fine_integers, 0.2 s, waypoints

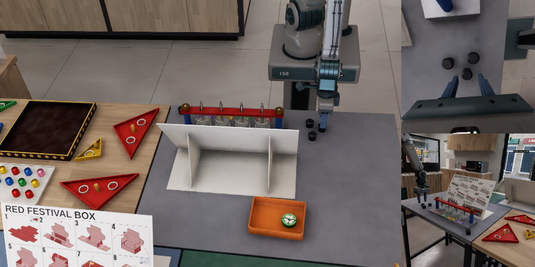R 423 85 49, 0 0 -100, -100 -3 0, 46. Base. Camera 1677 3 1202, -69 -20 -69, -19 98 -10
42298,8503,4903,22487,-21889,11,4595,0,0,0

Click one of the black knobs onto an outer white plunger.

42413,8611,1772,22367,-21927,-46,4595,0,-6,-2
